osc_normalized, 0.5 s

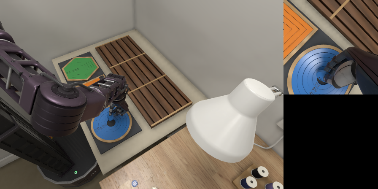R 249 -369 921, -61 18 -77, 75 -20 -63, 2, tips 12 31 104, 20 46 105, 5 46 105, -8 35 47, -18 35 42. Base. Camera 78 -711 1567, 42 40 -82, 68 -73 -1

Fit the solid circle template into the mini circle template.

[-0.049, -0.041, -0.022, 0.009, 0.047, 0.002, 1.00, 0.000, 0.000, 0.000, 0.000, 0.000, 0.000, 0.000, 0.000, 0.000, 0.000, 0.000, 0.000, 0.000, 0.000, 0.000, 0.000, 0.000, 0.000]
